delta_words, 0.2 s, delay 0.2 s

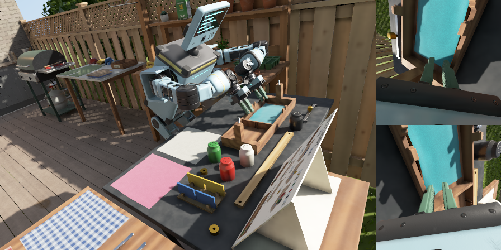R 232 555 1105, 45 81 -36, 63 -58 -51, 18. L 344 557 1244, 45 82 -35, -64 57 51, 18. Base. Camera 1425, -8 47 88, 99 17 0

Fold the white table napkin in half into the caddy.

R left 12 up 20 away 10 tipaway 0 L left 12 up 20 away 8 tipaway 0
